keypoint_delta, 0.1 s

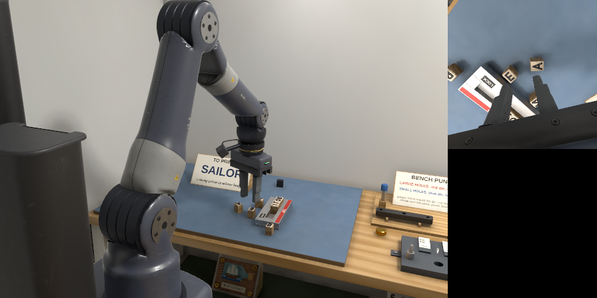R 73 468 1046, 0 100 0, -67 0 74, 34. Base. Camera 537, 0 31 95, 100 0 0

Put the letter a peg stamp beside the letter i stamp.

R473500506490501495507500508 B500500500
